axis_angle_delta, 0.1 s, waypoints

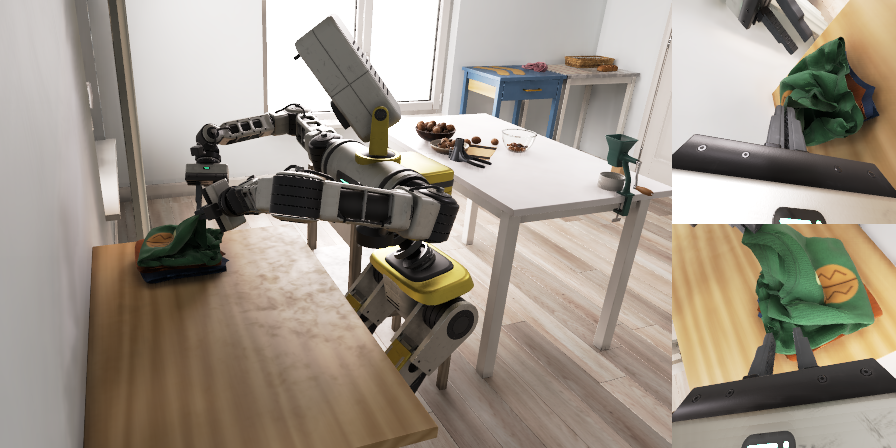R 343 -358 118, 26 59 -77, 92 -40 1, 26. L 389 -229 161, 34 -81 -47, -30 38 -87, 2. Base. Camera 713 1041 710, -44 -80 -41, -88 47 3

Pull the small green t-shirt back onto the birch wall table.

right position: 0.6 -0.5 0.6; rotation: -0.72 0.60 -0.35 2.3; gripper: 2.9
left position: 0.3 0.2 0.6; rotation: -0.40 0.91 0.14 2.1; gripper: 0.0
base: -0.1 0.0 0.0
